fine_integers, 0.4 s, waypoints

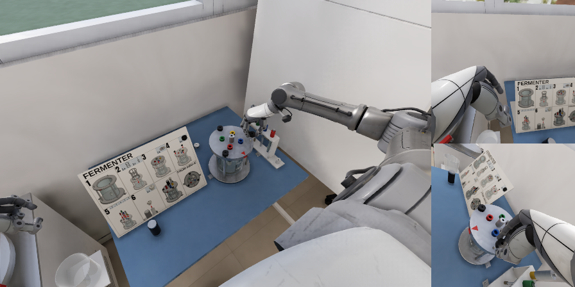R 541 -516 997, 0 -1 -100, 73 69 -1, 18, tips 16 32 134, 26 66 136, 6 67 135, -11 47 60. L 538 202 1122, 12 -56 -82, -98 -21 0, 18, tips 16 -27 122, 18 -75 123, 7 -47 80, -11 -43 71. Base. Head -34 48. Camera 120 -45 1617, 55 -37 -75, -56 -83 0
54112,-51641,99674,12459,28821,-219,1802,1553,3213,13403,2568,6613,13596,638,6656,13489,-1128,4673,6020,53834,20187,112236,20863,-16955,6535,1781,1579,-2699,12236,1759,-7476,12328,696,-4724,7998,-1055,-4331,7117,0,0,0,-5922,8379

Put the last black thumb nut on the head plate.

54201,-51539,99915,-29,31411,-66,356,1653,5212,12805,2369,5445,13225,607,5865,13214,-1124,4593,6065,53829,20202,112262,20845,-16948,6557,1741,1612,-2706,12241,1792,-7465,12338,697,-4725,8008,-1061,-4392,7105,0,-1,3,-5909,8379
